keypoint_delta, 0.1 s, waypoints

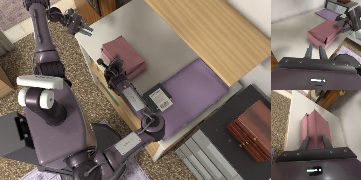R -121 1195 667, -2 57 82, 62 -63 46, 44. L -262 1159 825, 84 51 -17, -19 0 -98, 22. Base. Camera 1312, 0 93 37, 100 0 0

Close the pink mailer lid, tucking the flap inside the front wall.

R491511493480516486514486512 L501500500499500500499500500 B500500499
